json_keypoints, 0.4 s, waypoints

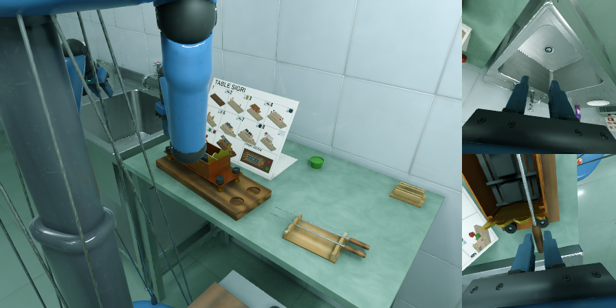R 431 60 153, 8 15 -99, -90 44 0, 19. L 418 316 275, 56 12 -82, -21 98 0, 36. Base. Camera -522 -521 704, 81 29 -51, 34 -94 0
{"right": {"points": [421.7, 42.7, 271.0, 448.6, 51.6, 152.7, 413.4, 69.0, 152.5]}, "left": {"points": [350.5, 301.2, 372.7, 412.0, 343.5, 274.7, 424.0, 288.8, 274.6]}, "base": [0.0, 0.0, 0.000]}

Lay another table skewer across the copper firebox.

{"right": {"points": [418.0, -20.0, 299.0, 447.2, -17.7, 181.0, 418.5, 9.1, 180.9]}, "left": {"points": [350.4, 301.3, 372.8, 411.9, 343.6, 274.8, 423.9, 288.9, 274.7]}, "base": [-0.1, 0.1, 0.000]}
